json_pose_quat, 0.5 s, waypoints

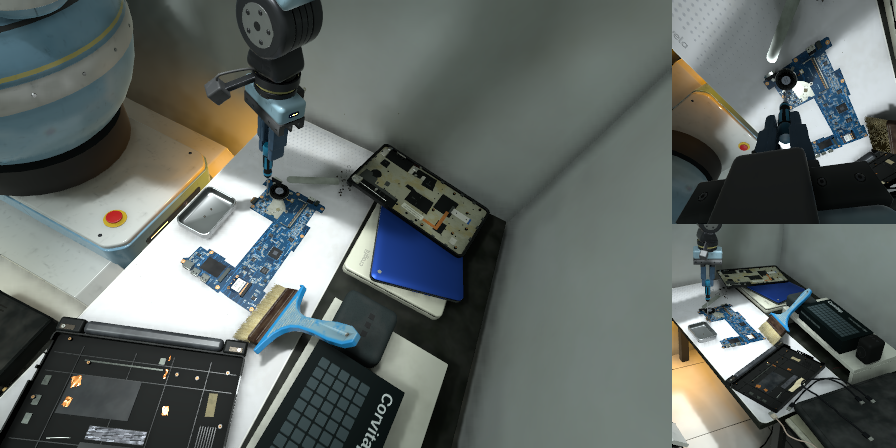R 567 57 139, -2 -4 -100, 91 -40 0, 17. Camera 796 -333 595, -11 56 -82, 89 43 17
{"arm": {"position": [0.567, 0.057, 0.139], "rotation": [0.011, 0.838, 0.545, -0.016], "gripper": 0.017}}

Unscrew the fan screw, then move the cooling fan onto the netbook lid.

{"arm": {"position": [0.563, 0.057, 0.137], "rotation": [0.011, 0.557, 0.830, -0.008], "gripper": 0.000}}
